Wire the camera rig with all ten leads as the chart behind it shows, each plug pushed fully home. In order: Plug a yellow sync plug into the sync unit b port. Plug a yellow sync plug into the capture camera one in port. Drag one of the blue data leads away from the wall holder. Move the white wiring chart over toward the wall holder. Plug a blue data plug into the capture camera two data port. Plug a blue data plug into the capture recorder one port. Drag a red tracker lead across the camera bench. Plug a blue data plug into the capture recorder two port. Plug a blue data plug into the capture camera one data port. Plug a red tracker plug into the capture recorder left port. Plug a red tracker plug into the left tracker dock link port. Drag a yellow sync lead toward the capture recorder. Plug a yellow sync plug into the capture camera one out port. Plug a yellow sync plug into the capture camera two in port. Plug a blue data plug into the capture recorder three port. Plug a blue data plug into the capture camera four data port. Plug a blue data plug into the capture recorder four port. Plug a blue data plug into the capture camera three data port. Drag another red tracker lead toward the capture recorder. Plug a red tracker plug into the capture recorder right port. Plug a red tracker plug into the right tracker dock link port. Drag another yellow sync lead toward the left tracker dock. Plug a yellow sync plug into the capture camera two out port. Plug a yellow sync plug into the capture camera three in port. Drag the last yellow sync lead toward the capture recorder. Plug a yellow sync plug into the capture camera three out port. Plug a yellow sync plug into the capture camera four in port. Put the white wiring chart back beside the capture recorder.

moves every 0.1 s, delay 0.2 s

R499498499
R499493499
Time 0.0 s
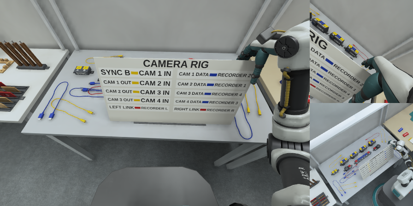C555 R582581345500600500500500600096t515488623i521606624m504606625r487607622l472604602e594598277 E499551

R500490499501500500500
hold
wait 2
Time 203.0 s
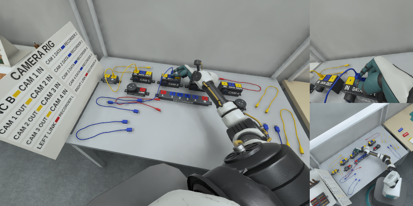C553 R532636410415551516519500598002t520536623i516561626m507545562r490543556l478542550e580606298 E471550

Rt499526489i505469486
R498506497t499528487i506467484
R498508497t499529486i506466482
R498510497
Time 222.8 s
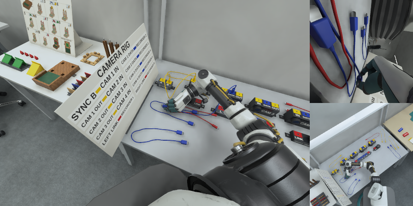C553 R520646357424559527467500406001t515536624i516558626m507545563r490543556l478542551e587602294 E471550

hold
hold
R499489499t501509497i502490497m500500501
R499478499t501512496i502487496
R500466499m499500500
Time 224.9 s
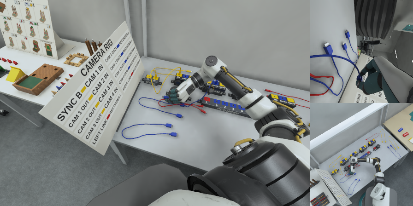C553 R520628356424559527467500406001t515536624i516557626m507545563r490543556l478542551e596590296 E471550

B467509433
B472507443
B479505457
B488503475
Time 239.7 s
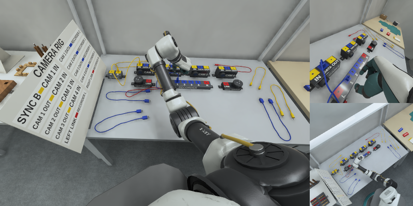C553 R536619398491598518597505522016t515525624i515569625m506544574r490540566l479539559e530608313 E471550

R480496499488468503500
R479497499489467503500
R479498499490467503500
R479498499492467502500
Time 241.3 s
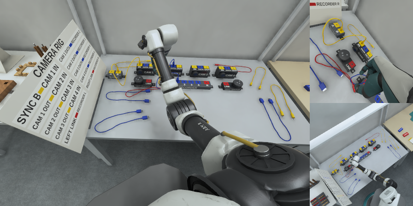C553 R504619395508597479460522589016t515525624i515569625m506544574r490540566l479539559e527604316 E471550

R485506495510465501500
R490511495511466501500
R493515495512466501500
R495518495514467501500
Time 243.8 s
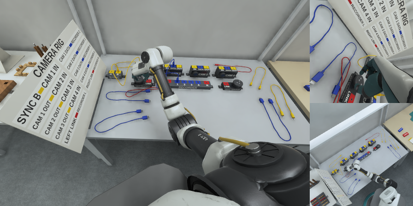C553 R485630391501594534400500504017t515525624i515569626m506544574r490540566l479539559e529614307 E471550

Rt500469499i500530498
Rt500473497i501524496
Rt500484497i501513497
hold
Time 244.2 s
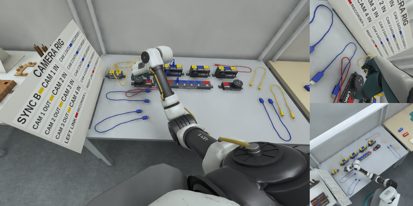C553 R485630391501594534400500504063t515495625i515601625m506544574r490540566l479539559e529614307 E471550

hold
hold
Rt500499500
R497500497501497500500t500515501i500489501
R491503495501491500500t500515501
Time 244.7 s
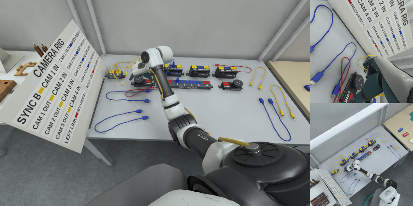C553 R485630391501594534400500504072t515488623i515605624m506544574r490540566l479539559e529614307 E471550

R484508493502484501500i500487499
R477512492502478501500i500487488
R472515490503473501500i501486483
R468517488503469501500t500500497i501490486
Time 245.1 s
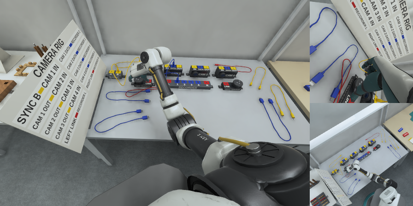C553 R481632389496593535401500490048t515504627i515590624m506544574r490540566l479539559e527613307 E471550

R468517488504468502500t500506493i501490494
R471515489503470502500t501511485i501490499
R475512491503474501500t501510484i502488499
R480509493502480501500t501509489i501495500
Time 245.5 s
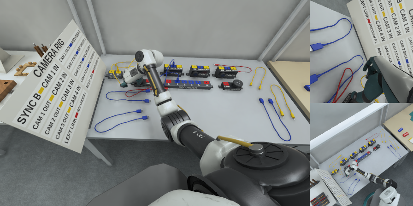C553 R469639386480592535412499452035t515508620i516573608m506544574r490540566l479539559e520608310 E471550

R487505495502487501500t501509496i501495500
Rt501512499i500497500
R499499498t501510500i500497500
Ri500499500
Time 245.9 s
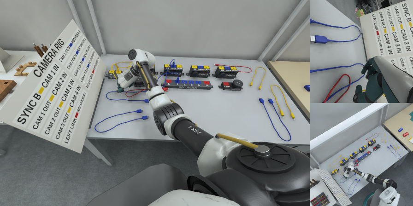C553 R462643384471591531426500432018t517522607i518564608m506544574r490540566l479539559e515604313 E471550

Rt500500498i501495498m500500499r500500499l500500499
Rt500501500i500499500m500499500r500500501l501500500
Rt500502500r500500501
R499500498500501499500m500500501l500500501
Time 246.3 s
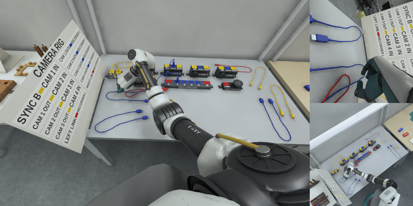C553 R462643384471590531427500432009t517529606i518560607m506544574r490540566l478539559e515604313 E471550

R499508498500505499500t501505497i501494497m500500498r500500498l500500499
R499518498500510500500t500501500i500501500m500501500r500500499l499500500
R500525499500514500500l501500500
R499525499500514500500m500500501r500500501l500500501
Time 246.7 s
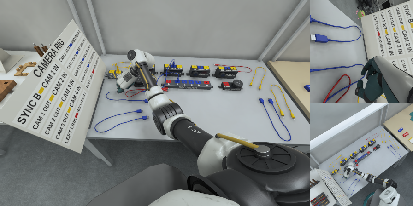C553 R461645384473591532424500435003t518533605i519558606m506543573r490540565l479539559e515606311 E471550

R499521499500510500500
R499515499
R500507499
R500502499501500500500
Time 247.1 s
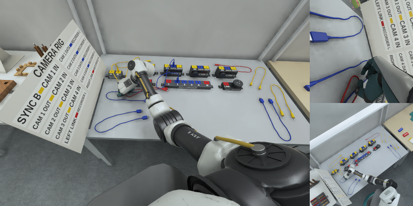C553 R461655384478591535415500447006t518532607i518562608m506543574r490540566l478539560e516610307 E471550

hold
hold
Rt500505500i500496501
R500501498
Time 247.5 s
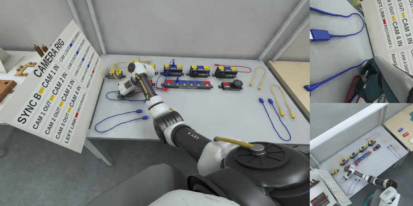C553 R461655384478590536415500448006t517532606i518562607m506543574r490540566l478539560e516610308 E471550

Ri500496501
Ri500496501
Ri500496501
Ri500496501
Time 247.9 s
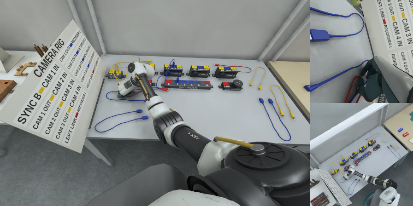C553 R461655384477590536415500448000t517537606i518558607m506543574r490540566l478539560e516610307 E471550

Rt500502500i500496500
Ri500496500
Rt500504500
Rt500504500i500496500
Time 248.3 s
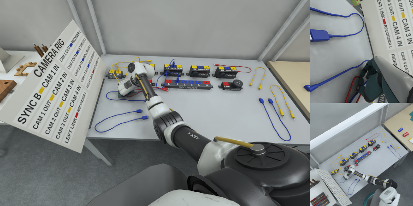C553 R461655384477590536415500448000t517539606i519553607m506543574r490540566l478539560e516610307 E471550

Rt500504500
Rt500499500i500500501
Rt501504497i501496498m500500499r500500499l501500499
Rt501507495i501493496m500500497r500500497l501500497
Rt502510494i502491495
R501499499m500500497r500500497l501500497
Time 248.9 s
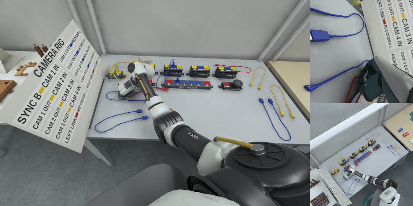C553 R461655384478590536415500448000t517540606i519553607m507543573r490540566l479539559e516610307 E471550

R501496499m500500497r500500497l501500497
R501493499m500500497r500500497
R500490498t501509495i501493496m500500497r500500497l500500498
R500487498t501506497i501495498m500500497r500500497l500500498
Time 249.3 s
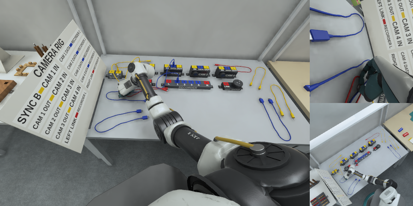C553 R461655384478591536415500448000t517540607i519552608m507543569r490540561l479539555e516610307 E471550

R500487498t501505497i501496498m500500497l500501498
R499490499m500500497r500501498
R499494499m500501498l500501499
Rr499501499l500501499
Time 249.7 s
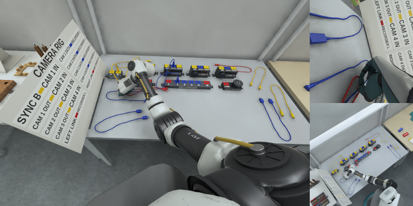C553 R461651384478591536415500448000t517539607i519552608m507544565r491540558l479540553e516610307 E471550

Rr499502499
hold
R500491499497501501500t501508496i501494497
R500478499493504502500t501509495i501493496r500501499l500501500
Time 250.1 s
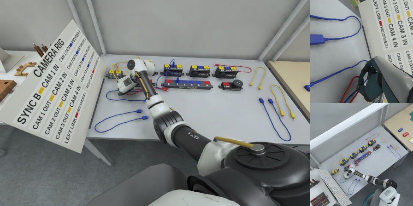C553 R461650384478591536415500448000t518539607i519552608m507544564r490542557l479541552e516610307 E471550

R502464499489506503500m500501499
R503455497485507504500l500501499
R505450496485506504500t501509495
R505445495486505504500
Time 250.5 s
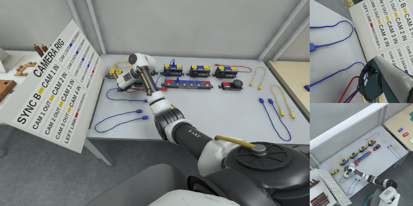C553 R462640383476594526412490454000t517540607i519552608m507545563r490543556l478542551e517607311 E471550

R506444495489503504500
R506443494491503504500
R507443493493502504500t502510494i502492495
R507444493495502504500
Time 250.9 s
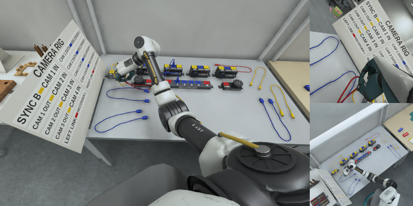C553 R464619381472595512410479461000t517540607i519552608m507545563r490543556l478542551e521602316 E471550

R507444493498502504500t502511493i502491494
R506446493500502504500t501509494i501492495
R508447492503502504500t501509495
R511447491505502504500t500511493i499491494
